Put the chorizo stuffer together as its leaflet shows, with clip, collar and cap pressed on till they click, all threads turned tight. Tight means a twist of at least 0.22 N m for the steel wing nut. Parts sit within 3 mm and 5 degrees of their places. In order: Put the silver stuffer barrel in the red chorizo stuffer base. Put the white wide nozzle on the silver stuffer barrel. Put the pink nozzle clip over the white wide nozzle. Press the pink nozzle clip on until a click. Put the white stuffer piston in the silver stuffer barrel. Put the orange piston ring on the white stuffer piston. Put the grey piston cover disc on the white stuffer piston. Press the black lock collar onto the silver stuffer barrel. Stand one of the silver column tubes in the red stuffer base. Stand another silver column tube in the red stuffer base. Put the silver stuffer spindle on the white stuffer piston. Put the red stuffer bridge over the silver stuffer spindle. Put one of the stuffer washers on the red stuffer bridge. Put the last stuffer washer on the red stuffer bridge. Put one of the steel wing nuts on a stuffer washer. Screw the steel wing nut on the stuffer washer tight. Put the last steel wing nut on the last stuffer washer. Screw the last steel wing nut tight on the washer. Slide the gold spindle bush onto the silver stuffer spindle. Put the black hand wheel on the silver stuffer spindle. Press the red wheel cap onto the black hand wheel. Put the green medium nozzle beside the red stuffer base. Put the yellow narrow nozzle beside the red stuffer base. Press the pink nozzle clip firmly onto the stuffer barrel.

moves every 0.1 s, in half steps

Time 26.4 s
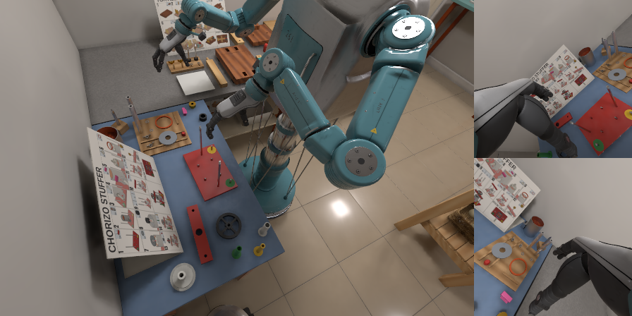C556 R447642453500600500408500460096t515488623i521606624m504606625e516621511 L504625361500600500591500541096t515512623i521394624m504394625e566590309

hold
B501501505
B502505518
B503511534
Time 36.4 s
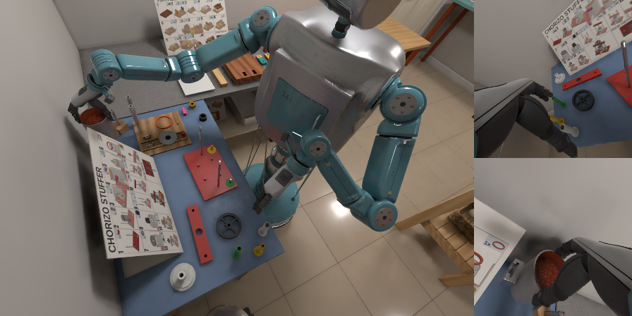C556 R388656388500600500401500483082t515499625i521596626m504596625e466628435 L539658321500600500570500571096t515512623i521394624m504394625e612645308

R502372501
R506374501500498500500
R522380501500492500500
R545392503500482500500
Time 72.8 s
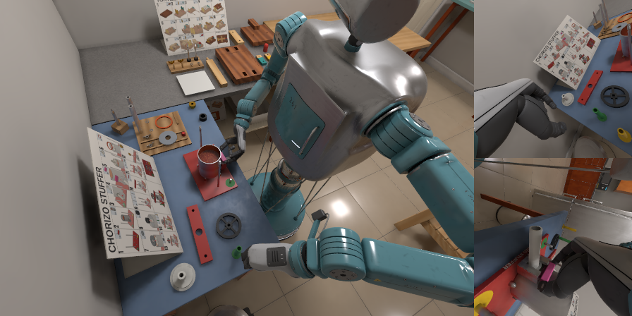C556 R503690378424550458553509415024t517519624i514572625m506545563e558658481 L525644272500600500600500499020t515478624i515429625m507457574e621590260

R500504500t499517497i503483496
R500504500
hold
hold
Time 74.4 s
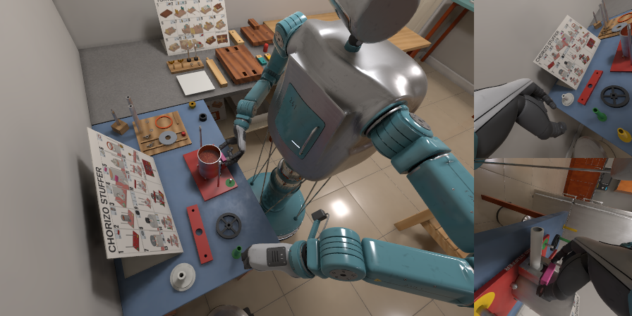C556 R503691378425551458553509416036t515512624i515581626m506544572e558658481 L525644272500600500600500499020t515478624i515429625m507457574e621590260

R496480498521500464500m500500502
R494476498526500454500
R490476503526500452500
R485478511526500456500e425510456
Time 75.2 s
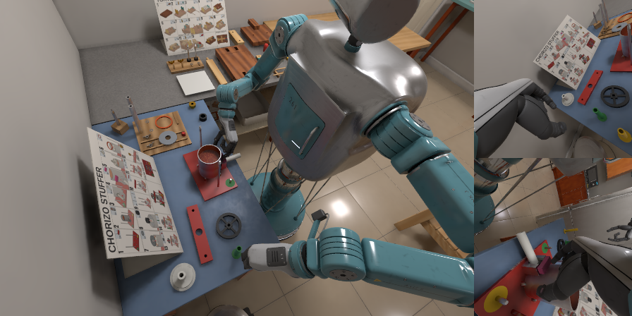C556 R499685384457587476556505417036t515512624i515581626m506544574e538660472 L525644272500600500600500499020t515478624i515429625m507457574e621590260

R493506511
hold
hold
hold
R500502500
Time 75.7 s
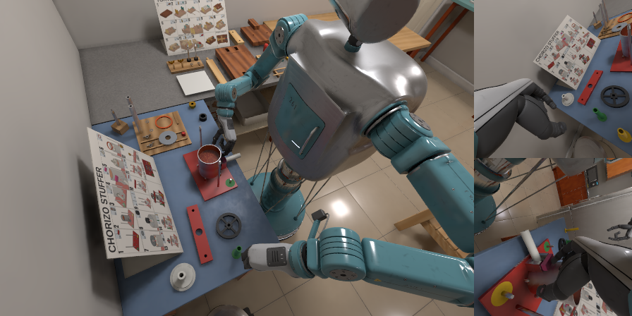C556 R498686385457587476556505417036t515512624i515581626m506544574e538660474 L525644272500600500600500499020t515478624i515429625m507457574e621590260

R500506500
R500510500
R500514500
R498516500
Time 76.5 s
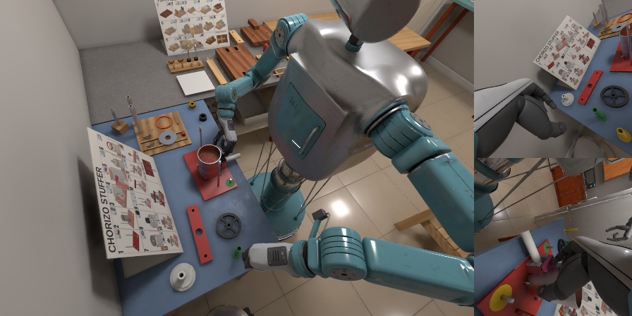C556 R499687384457586473556502417034t515512624i513578624m506544574e539660474 L526644272500600500600500499020t515478624i515429625m507457574e621590260

R498500500500500500500
Ri504505502
hold
hold
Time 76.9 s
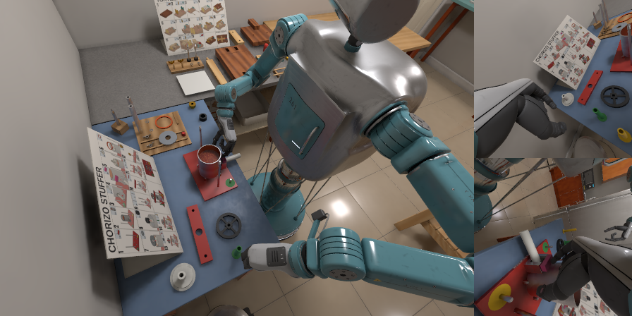C556 R498686385457586472556501417035t515512624i516581626m506544574e539660475 L525644272500600500600500499020t515478624i515429625m507457574e621590260

hold
Ri500503500
R500504500
R500498500
R500494500
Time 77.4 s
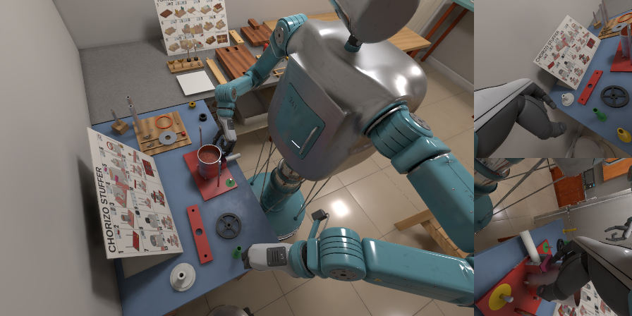C556 R498686385457586473556502417037t515512624i516583626m506544574e538660475 L525644272500600500600500499020t515478624i515429625m507457574e621590260

R500494500502500500500i500501499
R500498500i499499499
Ri499498500
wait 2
Lt500502501i500497501m500500502
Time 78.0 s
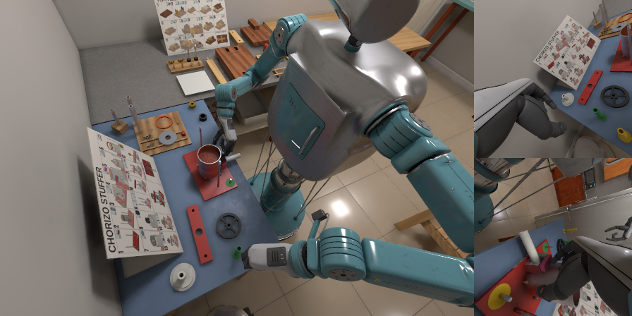C556 R499686385457586473556503417036t515512624i515581626m506544574e538660474 L525644272500600500600500499020t515478624i515429625m507457574e621590260

Lt500510502i501488502m499499514
Lt500522501i502477501m498483537
Lt500529499i503475499m496452546
Lt500524497i502480497m498442533
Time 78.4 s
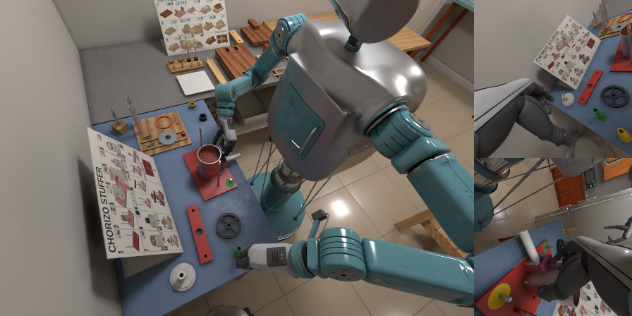C556 R498686385457586473556503417036t515512624i515581626m506544574e538660474 L525644272500600500600500499074t515504625i518403626m504427621e621590260

Li504488497m500462512
Lm501480501
Lm501491500
Li501499500
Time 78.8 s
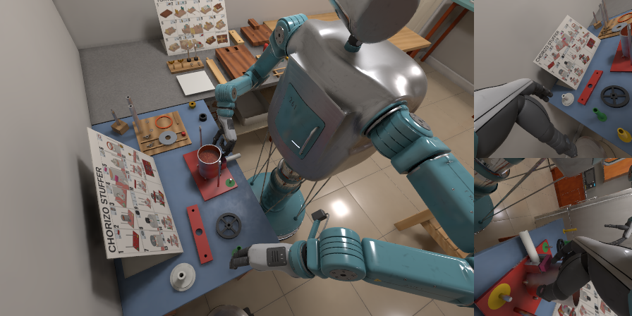C556 R498686385457586473556503417036t515512624i515581626m506544574e538660474 L525644272500600500600500499096t515512623i521394624m504395626e621590260

hold
hold
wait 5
R500494500 L476518498500502500500t500489502i500510502m500505500
R500484500 L452538498t500484502i500516502m500511500
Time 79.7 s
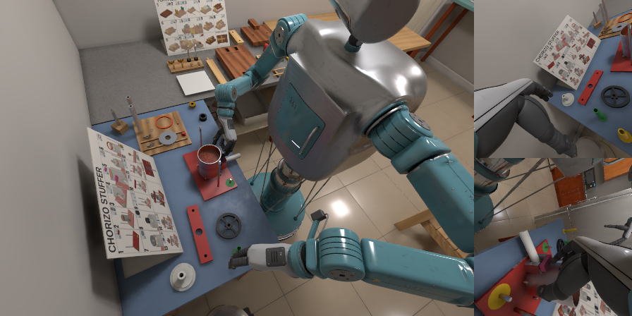C556 R499686385457586473556503417036t515512624i515581626m506544574e538660474 L525644272500600500600500499096t515512623i521394624m504394626e619589259

R502468504 L428556498500504500500t500485501i500514501m500511500
R503450508500504498500 L416566497500506500500t500489500i500510500m500511500
R489426517502516494500e475496492 L412570497t500490500i500510500m500512500
R470408526505528490500e457496481 L410570497500504502500t500488500i500510500m500512500
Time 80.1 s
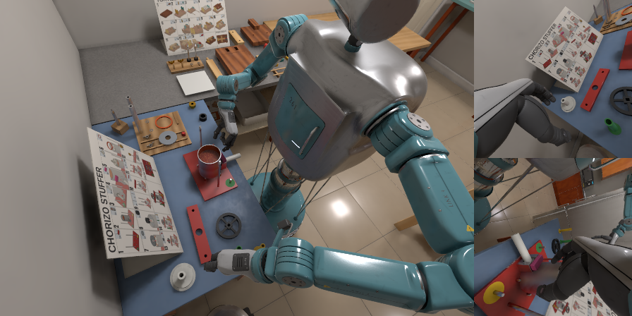C556 R498675387457587476552502415036t515512624i515581626m506544574e534659474 L507658272501600500600499496065t515492625i521414626m504410626e599589258

R459398531505534486500e440490473 L408570497500506502500t500495500i500510500m500512500
R455398533505536484500e428482470 L408572497498506502500t500497500i500504500m500505500
R444410542505546482500e428476474 L410570497498504502500t500498500i500503500m500505500
R434428551504556478500e432464497 L412568495500504502500t500497500
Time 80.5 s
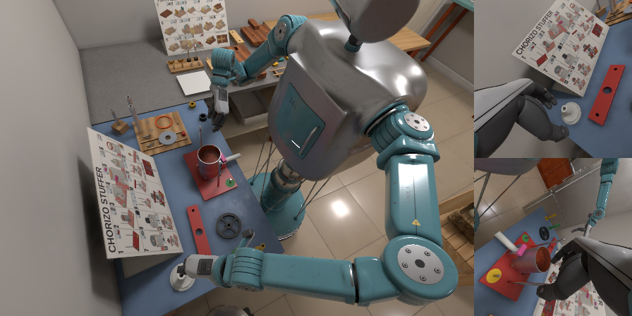C556 R489655395462592491527501404036t515512624i515581626m506544574e521655469 L488673271501600500600499492049t515485625i521422626m504421626e578596263

R425450558502562474500e442456521 L418562495500504502500t500499499i500503499m500501499
R419466562500564474500e455448540 L432554497498504502500t500493499i500506499m500503499
R417474563496566474500e471458536 L458542499t500499500i500499500m500501500
R419478564494568475500e481462535 L480532498i500498500
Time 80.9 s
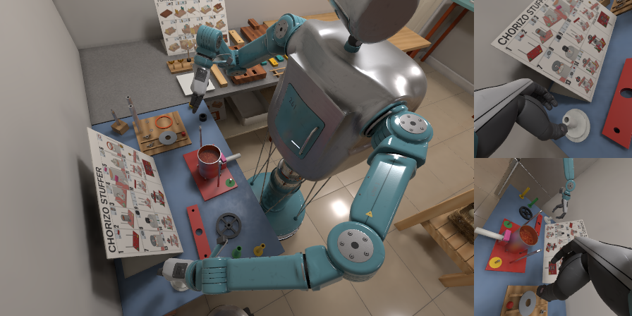C556 R473646408480598504481500402036t515512624i515581626m506544574e511646475 L475685271501600500599499489040t515481624i521427625m504424625e563607272

R421486564490566475500e489466535 L494522498500500502500
R425492560490562479500 L498514498
R440498549489548485500
R457500535493534489500
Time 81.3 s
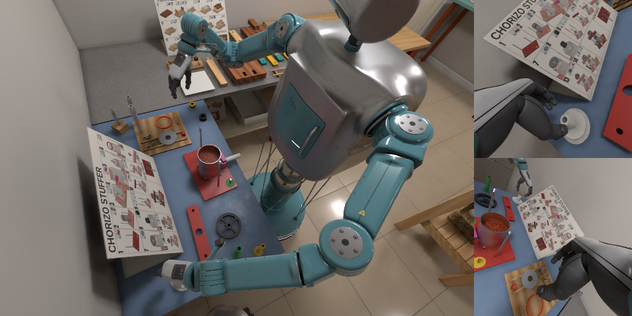C556 R458644420497600501442500419036t515512624i515581626m506544574e509641480 L474688270500600500599500489043t515482625i521424625m504424625e562610274

R478500518496518494500
hold
hold
hold
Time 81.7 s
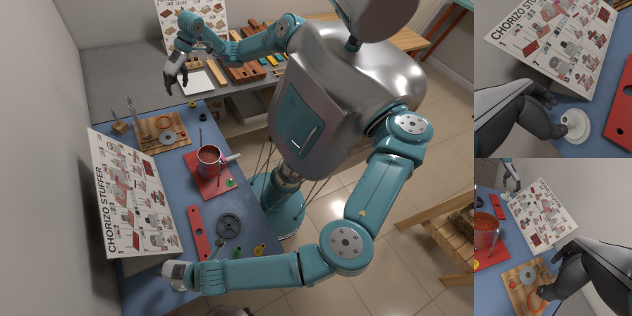C556 R456644422500600500435500424036t515512624i515581626m506544574e509641480 L474688270500600500599500489043t515482625i521424625m504424625e562610274

L500524500
L500546500
L502550500500500498500
L500536498
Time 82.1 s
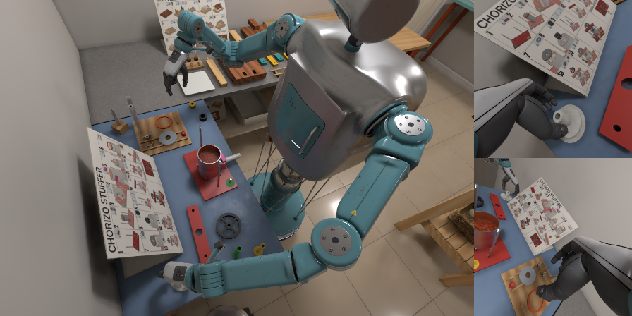C556 R456644422500600500436500423036t515512624i515581626m506544574e509641480 L474696270500600500599500489044t515482625i521424625m504424625e561615276

L500524500
L500514500
L500506500
hold
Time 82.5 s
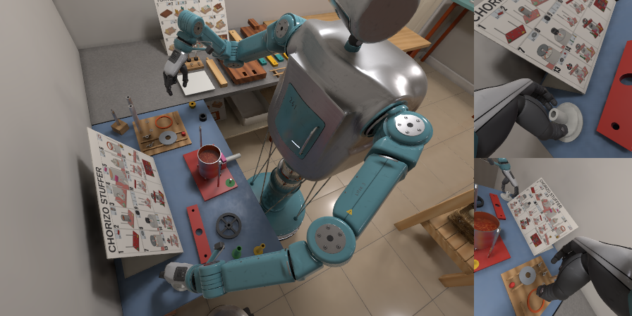C556 R456644422500600500436500423036t515512624i515581626m506544574e509641480 L474698270500600500599500489044t515482625i521424625m504424625e560618278

hold
Lt500494500i500505500m500506500
Lt500488500i500511500m500511500
Lt500488500i500511500m500512500
Li500508500
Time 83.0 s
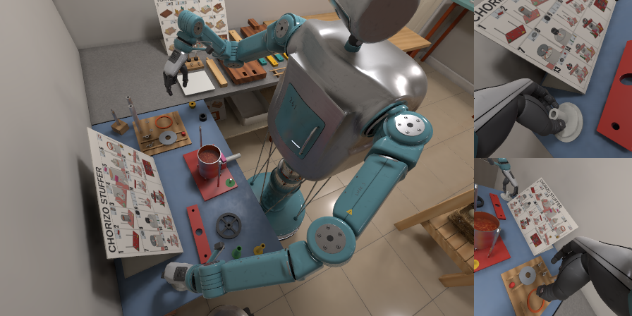C556 R456644422500600500436500423036t515512624i515581626m506544574e509641480 L474698270500600500599500489022t515471625i521435625m504435625e560618278

Lt500494498i500504499m500502499
Lt501485495i499509497m500505498
Lt502479492i499513495m500507497
Lm500508497
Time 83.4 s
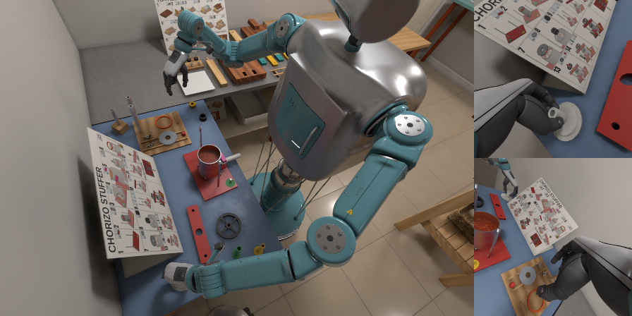C556 R456644422500600500436500423036t515512624i515581626m506544574e509641480 L474698270500600500599500489015t516467623i521437624m504436625e560618278

L500488500t502482494i500513496
L500468500
L500438500t502481493e510450473
L500414500t502479493i499513496m500509497e515434469
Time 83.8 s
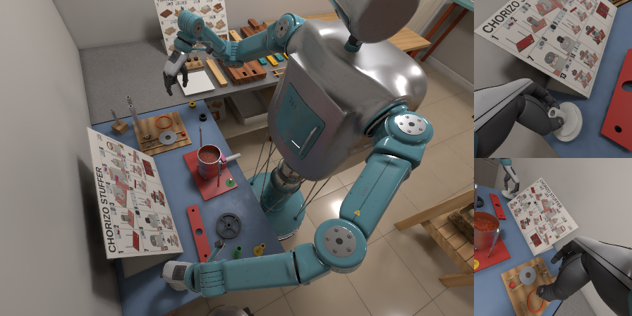C556 R456644422500600500436500423036t515512624i515581626m506544574e509641480 L474690270500600500599500489015t515467623i522438625m504437625e561613275

L500396504t502478492i498514495e517428469
L499390512500502500500e518430473
L495402532500504500500e511436483
L491424563502508498500e500448496
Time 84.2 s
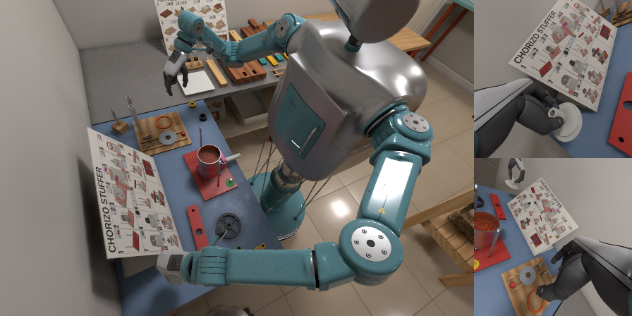C556 R456644422500600500436500423036t515512624i515581626m506544574e509641480 L473669275500600500599500487014t516467624i520438625m504437625e565598270

L487450591502512498500t502480493i500514495e483460509
L485474605500514500500
L487488611500514500500
L487494613500514500500t501481493i499513496m501508497
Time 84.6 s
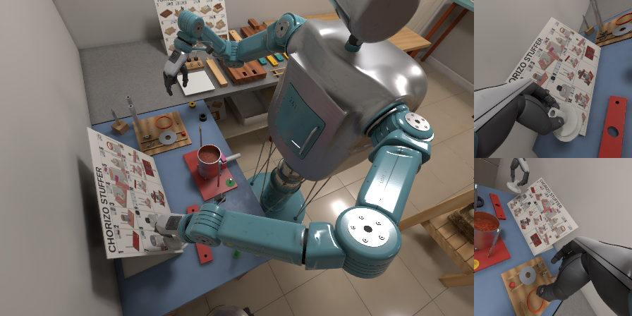C556 R456644422500600500436500423036t515512624i515581626m506544574e509641480 L470663297500600500597500478014t515467624i521438625m504437625e560592272

L491494612500514500500e464484529
L497496612502514500500t501482494i499512496e463482531
L505496613502514500500m501507497
L511494613500514500500t501483494i500511496
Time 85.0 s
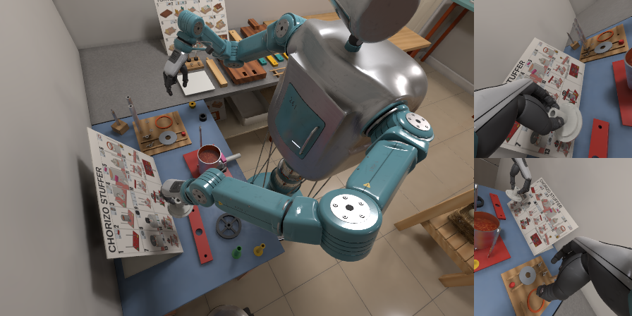C556 R456644422500600500436500423036t515512624i515581626m506544574e509641480 L470663320500600500595500468015t515468624i521438625m504437625e553588279

L519494610500514500500m500507497
L527494609500514500500
L535494607500514500500e476490528
L540494606502514500500e475490530
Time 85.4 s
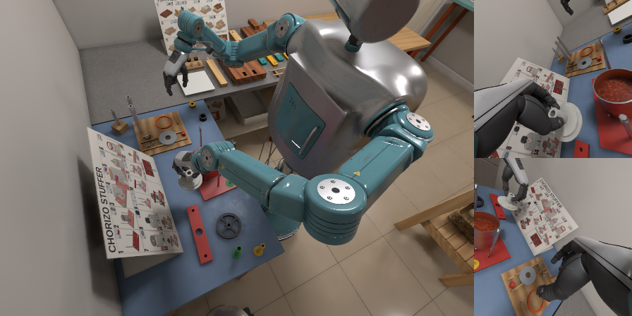C556 R456644422500600500436500423036t515512624i515581626m506544574e509641480 L475662340500600500591500460015t515467624i522439625m504437625e547587285

L544494604502514500500e475492532
L548494604500514500500
L544496596500514498500
L539496583500512498500
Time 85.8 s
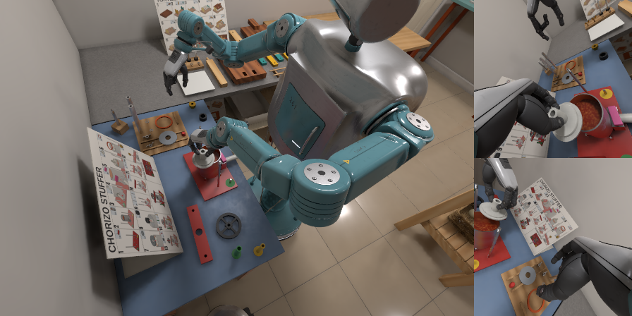C556 R456644422500600500436500423036t515512624i515581626m506544574e509641480 L486661364501600500586499450014t515467624i522439625m504437625e542586292

L529500563500508500500
L519506538502504500500
L509510517502502500500
L504510506
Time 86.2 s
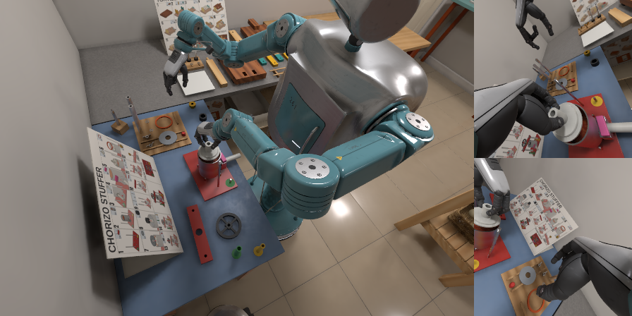C556 R456644422500600500436500423036t515512624i515581626m506544574e509641480 L489662371500600500585500447014t515467624i522439625m504437625e539588296

L500508502
hold
hold
hold
L502502498500500502500
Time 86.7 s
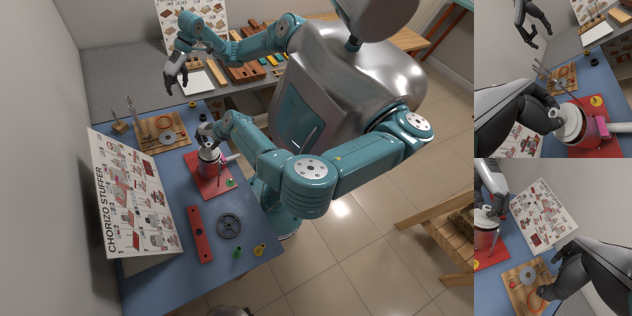C556 R456644422500600500436500423036t515512624i515581626m506544574e509641480 L489663371500600500585500447014t515467624i522439625m504437625e539589296

L504506498500500504500
L506510500500500504500
L504510500
L500510500
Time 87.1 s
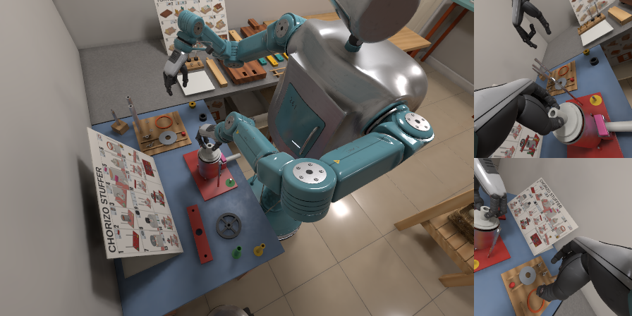C556 R456644422500600500436500423036t515512624i515581626m506544574e509641480 L490665371498600500585502447014t515467624i522439625m504437625e539591295

L498508500
L500506500
L500504500
L500504500
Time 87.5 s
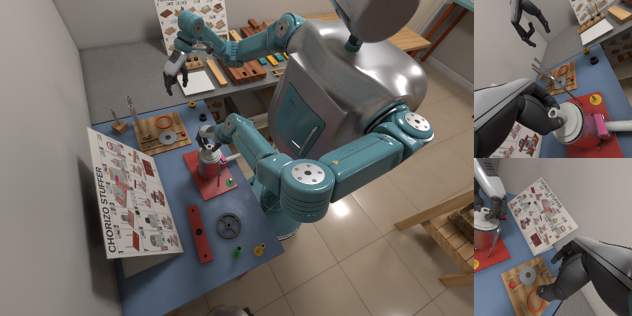C556 R456644422500600500436500423036t515512624i515581626m506544574e509641480 L490666371498600500585502447014t515467624i522439625m504437625e539592295

L500504500
L500506500
L500508500
L502510500
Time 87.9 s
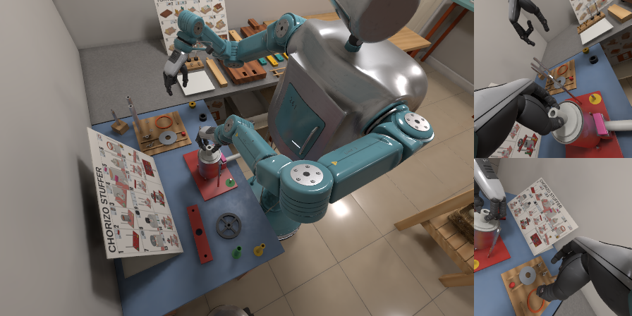C556 R456644422500600500436500423036t515512624i515581626m506544574e509641480 L490667371498600500585502447014t515467624i522439625m504437625e539593296

L502510500
L500510498e498502504
L500510498
L500510500
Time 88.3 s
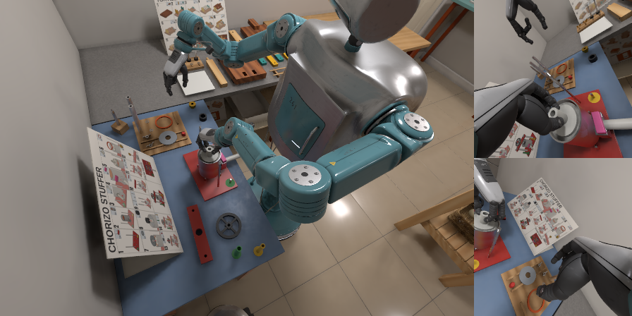C556 R456644422500600500436500423036t515512624i515581626m506544574e509641480 L490669371498600500585502447014t515467624i522439625m504437625e539594296

L500510500
L500512500
L500512500
L500510500
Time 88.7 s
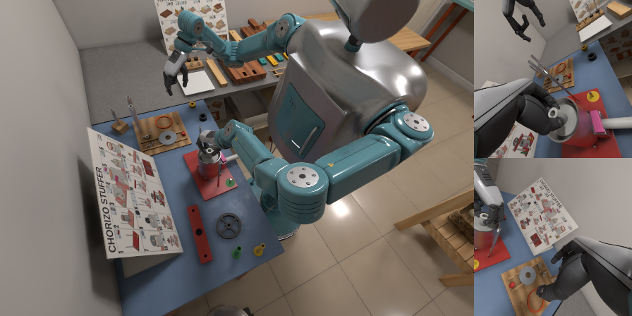C556 R456644422500600500436500423036t515512624i515581626m506544574e509641480 L490672371498600500585502447014t515467624i522439625m504437625e539596296

L500510500
L500508500
hold
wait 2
Rt500498500i500504500
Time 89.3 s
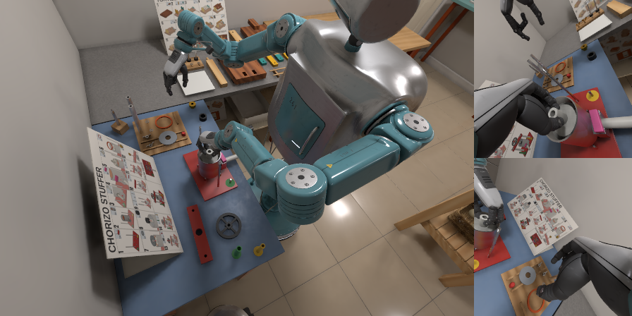C556 R456644422500600500436500423036t515512624i515581626m506544574e509641480 L490673371498600500585502447014t515467624i522439625m504437625e539597296

Rt500490501i500512501
Rt500482500i500519499
Rt500480499i500518498
Rt500486498i500512498
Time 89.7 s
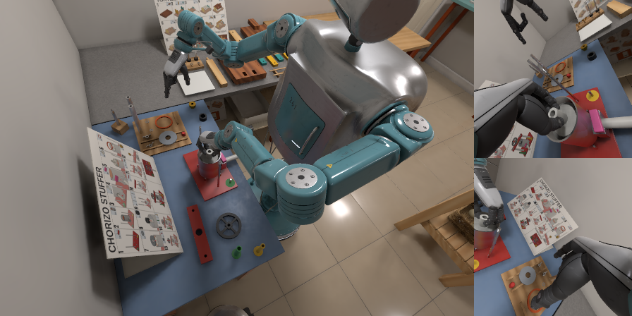C556 R456644422500600500436500423066t515492624i515603625m506544574e509641480 L490673371498600500585502447014t515467624i522439625m504437625e539597296

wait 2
Rt500499500
R498502500t500502501i500497501 L500502500t501487496i499509497m501506498
R492514501t500508501i500491501 Lt500496499i500503499m500502499
R484528503t500512501i500487501 Lt500501500i500499500m500499500
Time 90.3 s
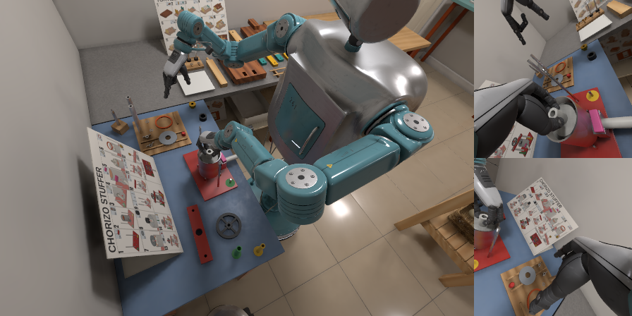C556 R455645422500600500436500423066t515491624i515600625m506544574e509641480 L490673371498600500585502447015t515468624i521438625m504437625e539597296

R476542504t500512500i500488497 Lt500501500i500499500m500499500
R470550504500498502500t500510497i500489490 Lt500501500i500498500m500498500
R465558505t500510491i501488483 Lt500502500i500498500m500498500
R463562507500498500500t501512483i501490486 Lt500506500i500494500m500494500
